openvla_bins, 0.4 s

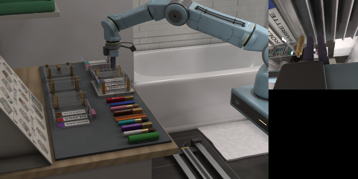R -96 -105 1777, 0 93 38, -27 -36 89, 9. Base. Camera 665, -1 -92 -39

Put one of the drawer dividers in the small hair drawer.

115 143 131 130 128 128 33 128 128 128
